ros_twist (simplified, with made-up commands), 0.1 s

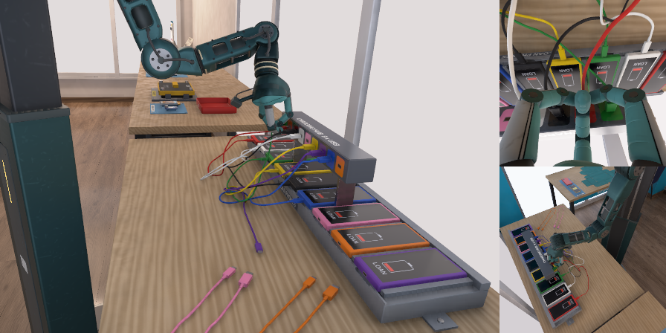R 419 -256 138, 34 -13 -93, 85 47 24, 17, tips 0 -12 135, 15 8 137, 19 -11 117. Base. Camera -323 -898 412, 65 67 -36, 73 -69 4

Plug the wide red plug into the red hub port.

twist: {linear: {x: -0.024, y: 0.001, z: -0.008}, angular: {x: 0.00, y: 0.00, z: 0.00}}
gripper: {position: 0.018}
thumb: {thumb_x: 0.000, thumb_y: 0.000, thumb_z: 0.000}
index: {index_x: 0.000, index_y: 0.000, index_z: 0.000}
middle: {middle_x: 0.000, middle_y: 0.000, middle_z: 0.000}
cmd_vel: {linear: {x: 0.000, y: 0.000}, angular: {z: 0.00}}
